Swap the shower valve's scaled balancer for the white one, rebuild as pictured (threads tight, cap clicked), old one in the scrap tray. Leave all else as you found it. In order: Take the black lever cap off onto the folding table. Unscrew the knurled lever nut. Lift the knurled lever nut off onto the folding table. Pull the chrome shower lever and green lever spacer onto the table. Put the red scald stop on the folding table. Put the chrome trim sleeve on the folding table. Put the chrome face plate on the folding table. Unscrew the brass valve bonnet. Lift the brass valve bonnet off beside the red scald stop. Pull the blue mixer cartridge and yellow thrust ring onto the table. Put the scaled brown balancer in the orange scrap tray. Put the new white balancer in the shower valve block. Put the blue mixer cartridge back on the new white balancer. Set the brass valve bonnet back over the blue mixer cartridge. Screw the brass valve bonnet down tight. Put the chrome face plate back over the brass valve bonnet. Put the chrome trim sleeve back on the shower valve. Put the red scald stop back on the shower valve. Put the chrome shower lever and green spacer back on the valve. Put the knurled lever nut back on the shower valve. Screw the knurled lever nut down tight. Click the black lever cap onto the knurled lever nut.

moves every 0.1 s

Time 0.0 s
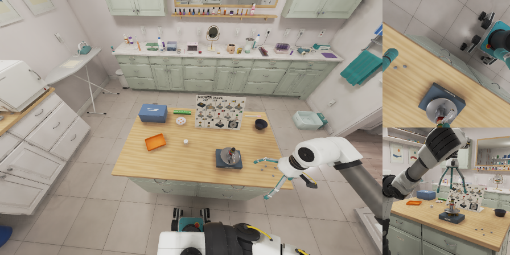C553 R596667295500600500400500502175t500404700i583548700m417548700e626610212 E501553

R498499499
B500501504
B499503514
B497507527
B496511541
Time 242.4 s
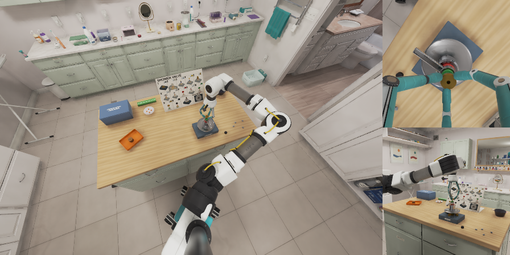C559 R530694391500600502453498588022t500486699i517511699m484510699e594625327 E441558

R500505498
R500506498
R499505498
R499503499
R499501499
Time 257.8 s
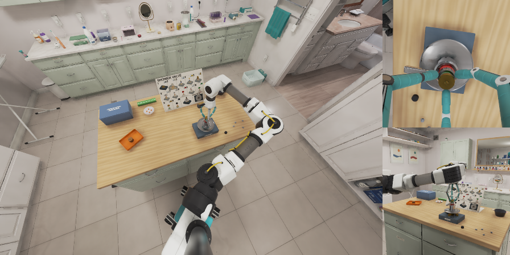C559 R529698392500600500494500600032t500478699i520512699m481511699e595637332 E441558

R499499499501441500500
R500499498501463500500
R500499498500483499500
hold
hold
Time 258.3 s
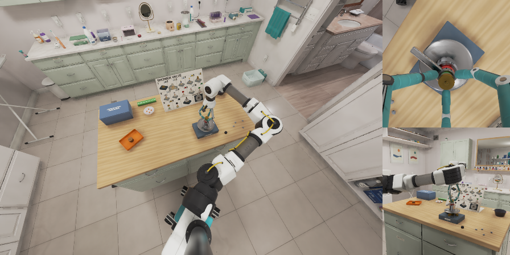C559 R529698392500600500453500588032t500478699i520512699m481511699e595638332 E441558

R500499499500500500500
hold
hold
R500498499500501500500t500502500i498499500m502499500
Rt500504500i496498500m503498500
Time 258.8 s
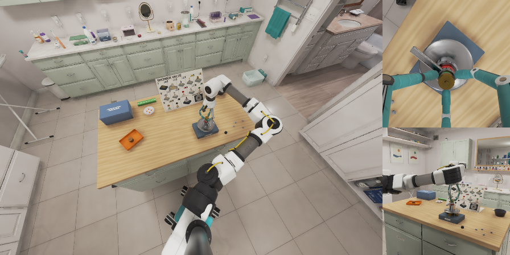C559 R529698392500600500454500589030t500479699i519511699m482510699e595638332 E441558

Rm503498500e500504502
R500498498500501500500t500504500i496498500m503498500
Rt500499500i500499500m500501500
Rt500506498i492495497m508496497
Rt500512496i484490494m515491494
R499499499500501500500t500514496i482490493m517490494
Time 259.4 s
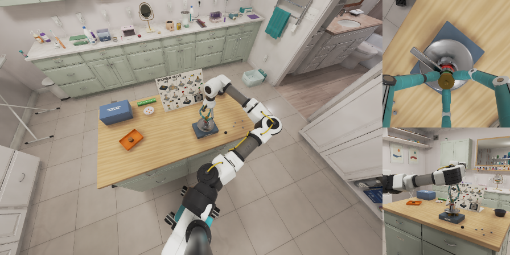C559 R529698392500600500455500589023t500482699i516509699m484509699e595639333 E441558

R500499499500506500500t500513496
R500498499500514500500i483490493m517490494
R500498499500532500500t500513496
R500498498500550500500i482489493
R499499498500564500500t500514496i481490493m517489494e500494498
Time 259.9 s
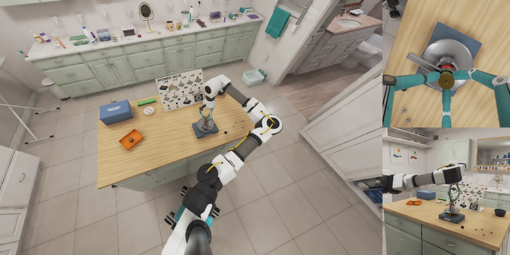C559 R529698392500600500483500599022t500482699i516508699m485509699e595638332 E441558

R500499498500569500500t500514495m517489493
R500499499500571500500i480490492
R500499499500571500500t500515495m518488493e499492498
R499498499500571500500
R499498498500571500500
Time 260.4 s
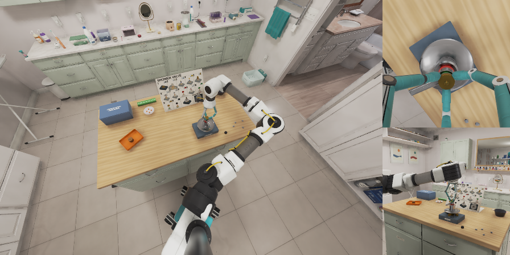C559 R529698392500600500567500575022t500483698i516509699m485509699e595634331 E441558

R500499499500571500500e499490497
R500499499500572500500
R500499498500571500500
R500499499500571500500e498489497
R500499499500571500500
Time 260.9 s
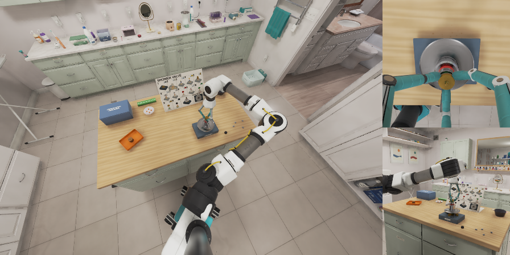C559 R529698392500600500596500472022t500483698i516509699m485509699e594628330 E441558

R500498499500571500500
R500499499500571500500
R500499498500571500500e495485497
R500499498500572500500
R500499499500572500500
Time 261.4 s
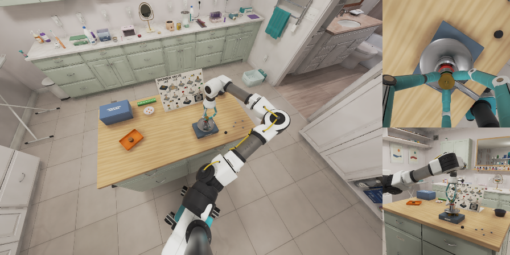C559 R529698392500600500527500404022t500483698i516509699m485509699e592622328 E441558

R500499499500571500500e493483497
R500499499500571500500
R500499499500571500500
R500499499500571500500
R500499499500571500500t500514496i479490492m519489492e488479497
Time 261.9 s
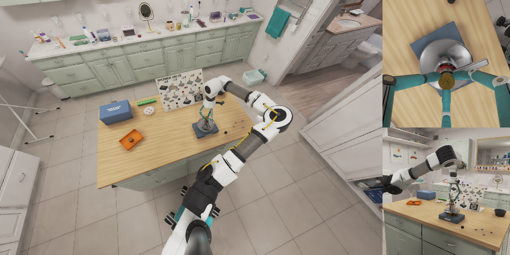C559 R529698392500600500432500427022t500483698i516509699m485509699e589612325 E441558

R500499498500571500500
R500499498500571501500
R500499498500571500500
R500499499500571500500e482476497
R500499499500568500500
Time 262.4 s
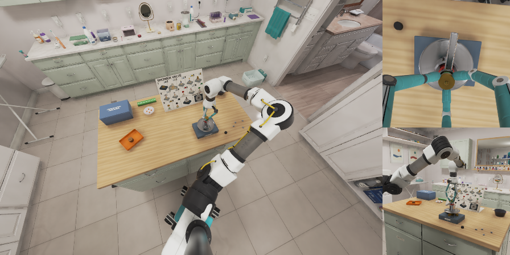C559 R529698392500600500402500520022t500483698i515509699m485509699e582601323 E441558

R500499499500549501500
hold
hold
R500499499500502500500
hold
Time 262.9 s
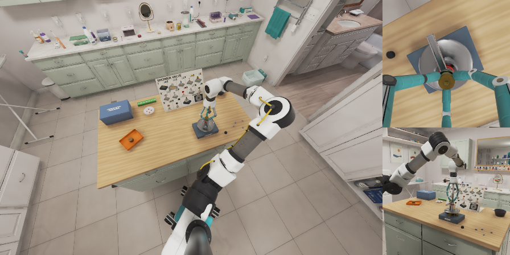C559 R529699392500600500419500559022t500483698i515509699m485509699e578597321 E441558

hold
hold
R500499499500497500500t500507498i490495497m510494497
R500499498500491500500t500499500i500500501m500500501
R500499498500472500500i501500500m499501500
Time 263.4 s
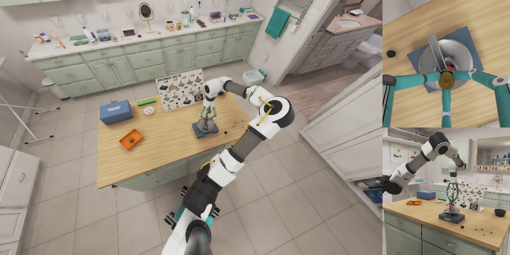C559 R530699392500600500417500556024t500482699i516510699m484509699e579597322 E441558

R500499498500452500500t500499500i501501500m499501500
R500499499500437500500t500499500i501501499m499501499
R500499499500430500500e520533510
R499499499501429500500t500499500
R499498499501428500500
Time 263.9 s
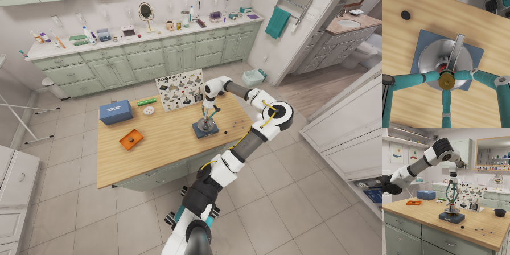C559 R530698392500600500403500478028t500480699i518511699m483511699e586607324 E441558

R500498499501428500500t500499500i501500500m499500500
R500498498500428500500
R500499498500428500500t500499500i501500500e511528510
R500499498500429499500t500499501m499501501
R500499499501428499500t500498501i501500501m499501501
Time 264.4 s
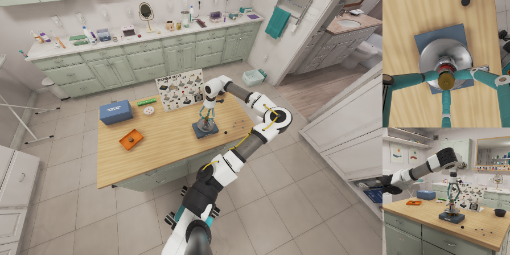C559 R529698392499600500469500405030t500479699i519511699m482511699e591617326 E441558

R500499499501428500500
R499498498500428500500m499500500
R500498498500429500500e505522507
R500498498500429500500
R499499499501428500500
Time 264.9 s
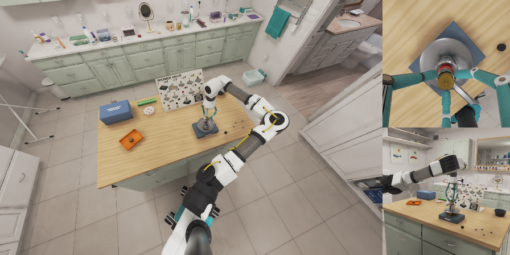C559 R529698392500600500566500424033t500477700i520511700m480511699e593625329 E441558

R500499499501428500500
R500499498501428500500
R500499498500428500500e502517506
R499499499500428500500
R500499499500428500500
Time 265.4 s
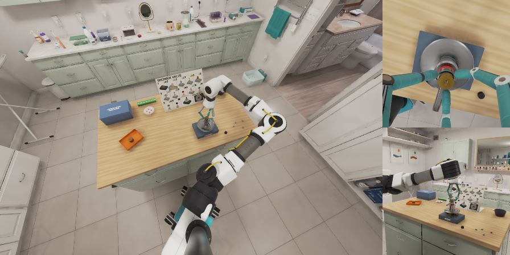C559 R529698392500600500598500518033t500477700i520511700m480511699e595632330 E441558

R499499499501428500500
R500498498501428500500e501513504
R500498498501428500500
R500498499500428500500
R500499499500428500500
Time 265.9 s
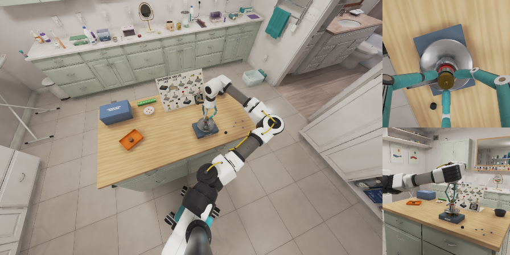C559 R529698392500600500535500594033t500477700i520511700m480511699e595636331 E441558

R500499499500429500500e499511505
R500499498501432500500
R500498498501451500500
hold
hold
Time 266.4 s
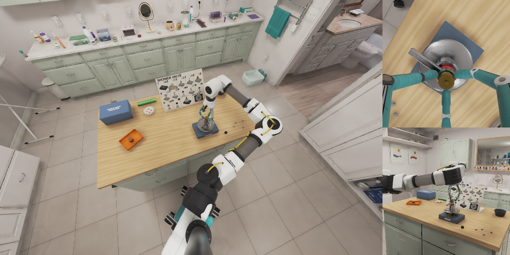C559 R529698392499600500455499589033t500477700i520511700m480511699e595639332 E441558

R499499499500498499500
hold
hold
hold
R500498498500501500500t500505500i495497500m504498500
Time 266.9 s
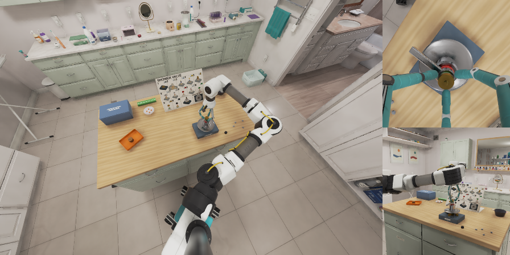C559 R529698392500600500453500588032t500477700i520511700m480511699e595639333 E441558

hold
Rt500506500i495497500m504498500
Rt500501500i498499499m501500500
Rt500507497i490494496m508495497
R500499499500501500500t500513495i483490493m516490494
R500499499500506500500t500518494i478487491m521487492
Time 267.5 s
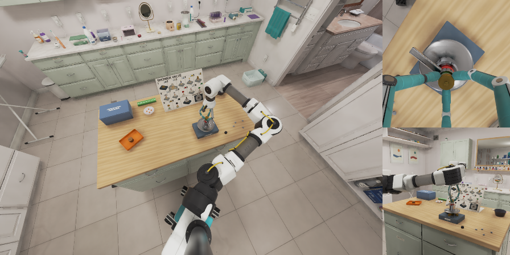C559 R529698392500600500455500589023t500483699i515509699m484509699e595639332 E441558

R500498498500515500500t500514496i482489493m517490494
R500498498500533500500t500511497i485491494m514492495
R500498498500551500500e500497499
R500499499500564500500i484492494m513491495
R500499499500569500500
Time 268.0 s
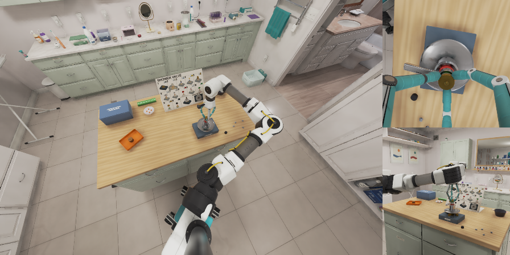C559 R529698392500600500512500599023t500483699i516508699m485510699e595637332 E441558

R500499499500571500500
R500498498500571500500e500491497
R499498498500571500500
R500499498500571500500
R500499499500571500500e499492498
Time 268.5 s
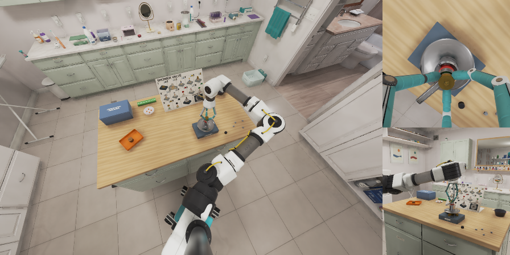C559 R529698392500600500591500542023t500483699i516508699m485510699e594633331 E441558

R500499499500571500500i483493495m512490495
R500499499500571500500
R500499498500571500500
R500498498500571500500e498488497
R500498498500571500500
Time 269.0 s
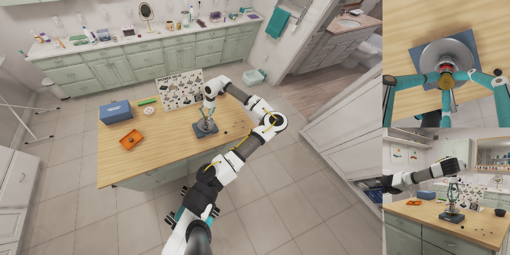C559 R529699392500600500583500445023t500483699i515509700m484509699e594628329 E441558

R500499499500571500500
R499499499500571500500
R499499498500572500500e495485497
R500499498500572500500
R500499498500571500500
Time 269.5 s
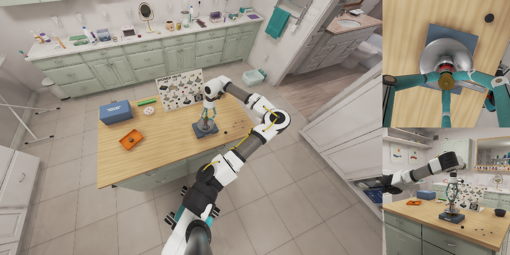C559 R529699392500600500506500400023t500483699i515509700m484509699e592621327 E441558

R500499499500571500500
R499499499500571500500m514491495e491482497
R500499499500571500500
R499499499500571500500
R500498499500571500500
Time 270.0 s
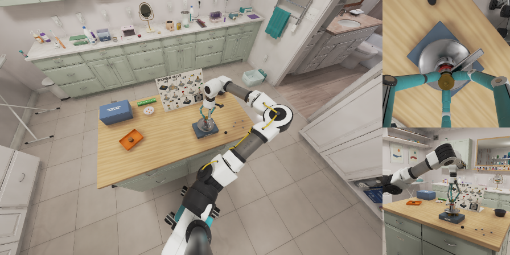C559 R529699392500600500418500442023t500483699i515509700m484509699e588611325 E441558

R500499499500571500500e486478497
R500499499500571501500
R500499499500571501500
R500499499500568500500
R500499499500549500500
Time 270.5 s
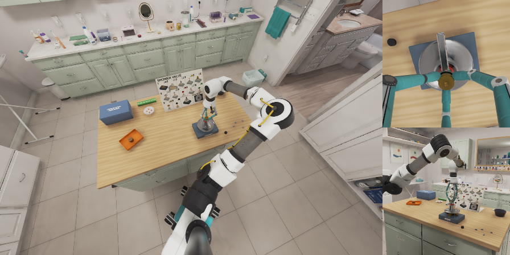C559 R529699392500600500412500547023t500483699i515509700m484509699e581600322 E441558

hold
R500499499
hold
hold
hold
R500499499500497500500t500505498i492496497m507496497
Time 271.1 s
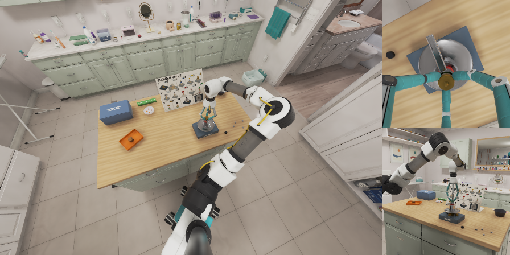C559 R529699392500600500419500559023t500483699i515509700m484509699e579597322 E441558

R500499499500491500500t500501500i500500501m500500501
R500499499500473500500t500499500i501500500m499500500e512517506
R500499498500454500500t500499500i501501500m499501500
R500499498501439500500t500498499i502501499m498501499
R500499499501433500500t500497500m498502500
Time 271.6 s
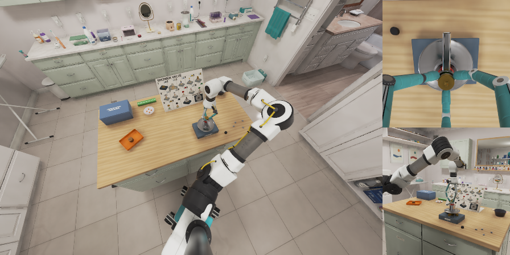C559 R529699392500600500400500510028t500480699i517511700m482510699e583603323 E441558

R500498499501431500500i502501500
R500499498500430499500i502501500e515531511
R500499498500430499500
R499499498500430499500
R499498499500431500500
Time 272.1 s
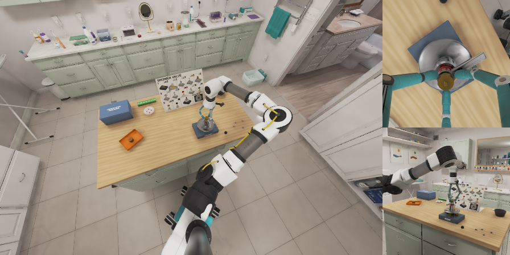C559 R529699392500600500438500422032t500478699i519512700m480512699e589614326 E441558

R500498499501431500500
R500498499501431500500t500499500
R500499498501430500500e507523507
R499499498500430500500
R500499499500430500500
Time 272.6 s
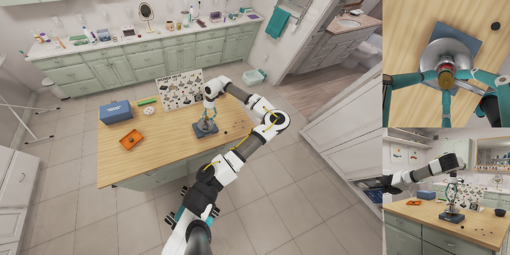C559 R529699392500600500532500405033t500477699i520512700m480512699e593623328 E441558

R500499499500430500500
R500498499501430500500
R500498498501431500500e503518506
R500498498501431500500
R500499498500431500500
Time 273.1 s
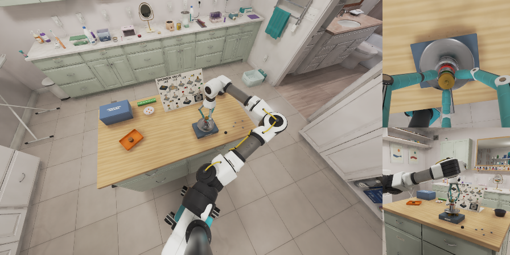C559 R529699392499600500597501476033t500477699i520512700m480512699e594629330 E441558

R500499499500434500500
R500499499500452499500
hold
hold
R499499498500498500500
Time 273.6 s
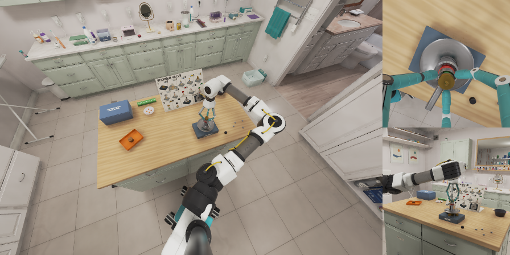C559 R529699392500600500596500527033t500477699i520512700m480512699e594632331 E441558

hold
hold
Rt500504500i496497500m504497500
R500498499501501500500
Rt500504500i496497500m504497500
Rt500504500i499499500m504498500
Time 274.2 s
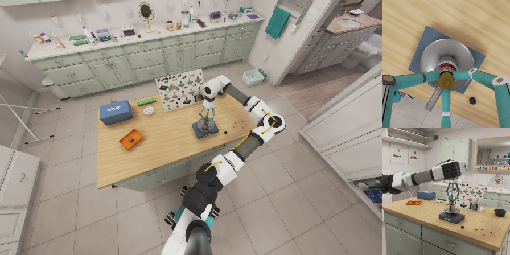C559 R529699392500600500596500527026t500481699i517510700m483509700e594632331 E441558

Rt500504499i493496498m507497498
R500498498500501500500t500512496i482489493m517490493
R500499498500506500500t500520492i471483487m527484487
R500499498500515500500t500522491i470483485m529483486e500503501
R500498499500534500500t500521492i470483486m528484487
R500498499500552501500
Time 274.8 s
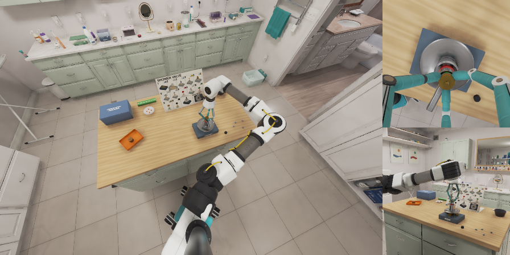C559 R529699392500600500599500512021t500483698i516509699m485509699e595632330 E441558

R500498499500565501500m528484487
R499498498500570500500t500520493
R500498498500572500500e496487498
R499498499500572500500
R500498499500569500500
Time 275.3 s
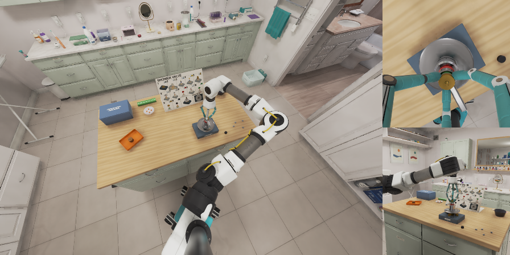C559 R529699392500600500566500425022t500483698i516509699m485509699e594626329 E441558

R500498499500563500500
R500498498500555500500i470485487m528483487e497490498
R500498499500548501500
R500498498500540501500
R500498499500534500500i469484486
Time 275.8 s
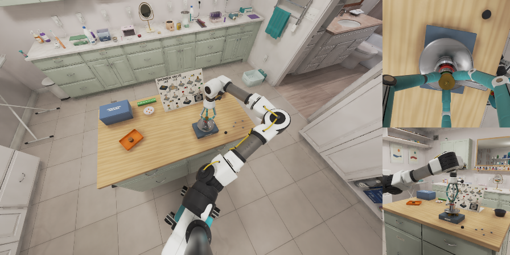C559 R529699392500600500493500400022t500483698i516509699m485509699e592621327 E441558

R500498498500528500500
R499498498500524500500
R500498498500521500500
R500498499500520500500
R500498499500519500500
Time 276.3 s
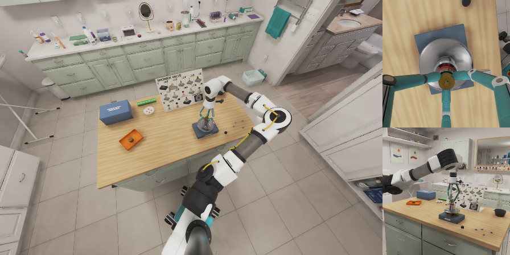C559 R529699392500600500458500409021t500483698i515509699m485509699e591617326 E441558

R500498499500519500500
R500498498500519500500
R500498498500520500500
R499498498500520500500
R500498499500520500500e498499502
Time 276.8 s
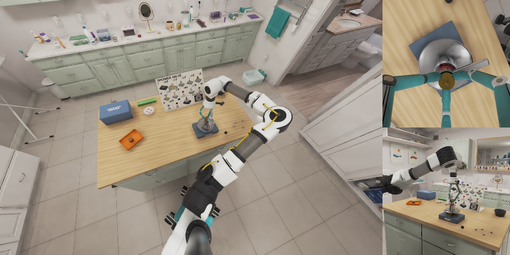C559 R529699392500600500435500424021t500483698i515509699m485509699e589614326 E441558

R500498499500519500500
R500498499500519500500
R500498498501516500500t500519493i468487486m527480487
R500498498501512500500
R500498498500508500500
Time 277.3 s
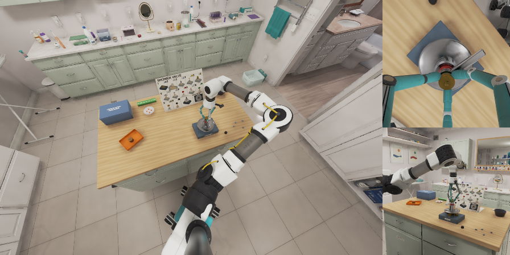C559 R529699392500600500418500442022t500483698i516507699m486511699e589612325 E441558

R500498498500507500500i467489486m526479486
R500498499500507500500
R500498499500507500500m526478486
R500498499500511500500
R500498499500514500500
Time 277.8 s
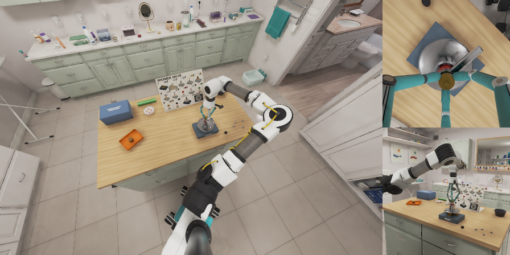C559 R529699392500600500413500451022t500483698i515510699m484508699e588611325 E441558

R500498498500514500500i469485486m528483486
R500498498500511500500
R500498498500508500500
R500498499501507500500
R500498499501507500500
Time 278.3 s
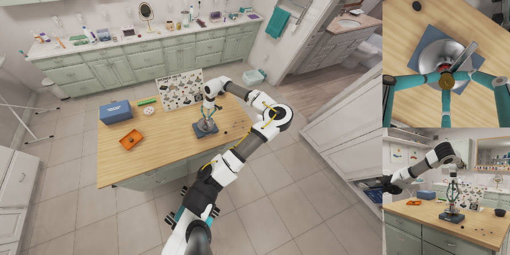C559 R529699392500600500406500466021t500483698i515510699m485508699e587609324 E441558

R500498498500507500500
R500498498500507500500
R500498499500507500500
R500498499500507500500
R500498498500507500500
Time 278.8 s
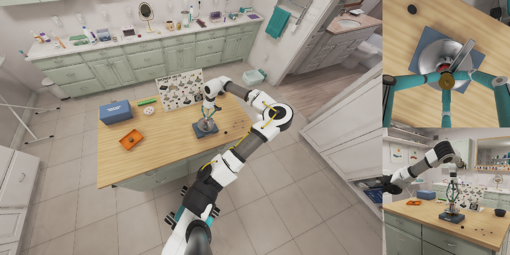C559 R529699392500600500403500475022t500483698i516509699m485509699e586608324 E441558

R500498498500507500500
R500498498500507500500
R500499498500499500500
hold
hold
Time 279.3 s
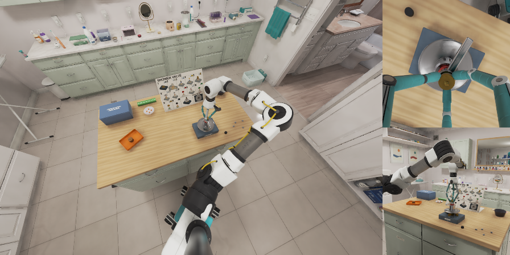C559 R529699392500600500402500478022t500483698i516508699m486510699e586608324 E441558

R500498499
Ri467488486m526480487
R500498499500501500500
R500498498501507500500
R500498498501511500500
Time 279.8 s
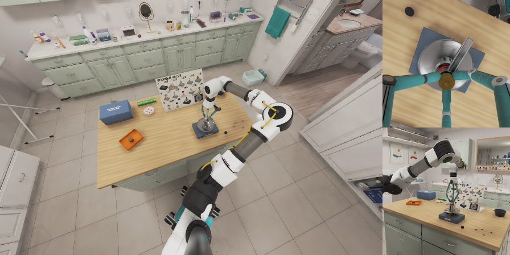C559 R529699392500600500402500481022t500483698i515509699m485509699e586608324 E441558

R500498498501510500500
R500498498500506500500
hold
hold
Rm525478487
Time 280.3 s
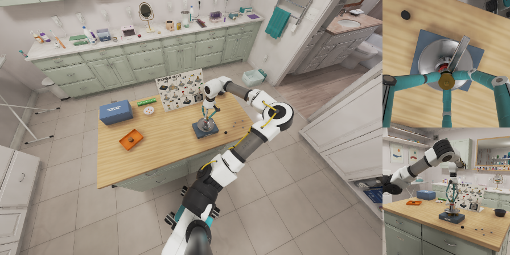C559 R529699392500600500401500487022t500483698i515509699m486510699e586606323 E441558

hold
Rt500514496i476492491m518484492
R500498499500500500500t500504499i493497498m506496498
R500498499500499500500t500499500i501500500m500501500
Rt500499500i501501500m499501500
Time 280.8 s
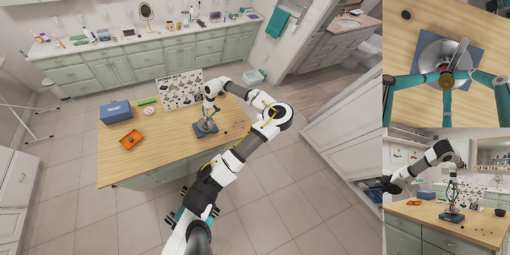C559 R529699392500600500401500487025t500481698i518509700m485511699e586606324 E441558

R500497498t500498500i501501500m498501500
R500493498500501500500t500498500i501502500m498500500
R500488498t500493500i506504500m494503500
R500479499t500492501m493503500
R503472498500499500500t500494501i505503500m494502500
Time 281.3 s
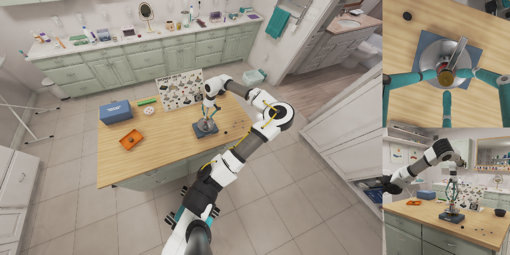C559 R529695392500600500401500487040t500473699i523513700m478514699e585605323 E441558

R513471496501493500500
R526477493501486500500
R543489490500481500500m499500500
R555501488500478500500e529519474
R560513487500478500500
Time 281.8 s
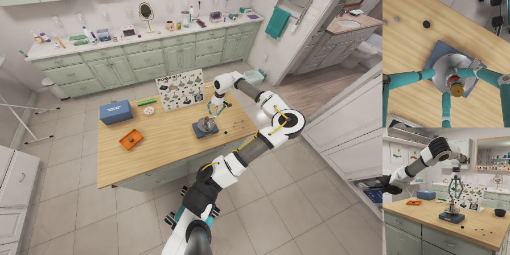C559 R544689389500600500406500466043t500472699i524514700m476514699e592606314 E441558

R559523487500478500500
R555532488500478500500
R550540489500478499500
R543547491500478499500
R537553492500478499500e518531493
